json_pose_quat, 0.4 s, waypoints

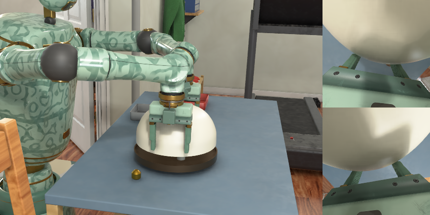R 574 -280 86, 0 -3 -100, 100 1 0, 81. L 575 -38 84, 0 2 -100, -100 -1 0, 80. Base. Camera 732 -1356 526, -16 94 -29, 98 17 2
{"right": {"position": [0.574, -0.280, 0.086], "rotation": [0.009, 0.705, 0.709, -0.010], "gripper": 0.081}, "left": {"position": [0.575, -0.038, 0.084], "rotation": [0.006, -0.710, 0.704, 0.008], "gripper": 0.080}, "base": [0.000, 0.000, 0.000]}

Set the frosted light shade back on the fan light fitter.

{"right": {"position": [0.573, -0.273, 0.078], "rotation": [-0.001, 0.705, 0.709, -0.003], "gripper": 0.080}, "left": {"position": [0.572, -0.046, 0.077], "rotation": [-0.002, -0.708, 0.707, -0.003], "gripper": 0.078}}
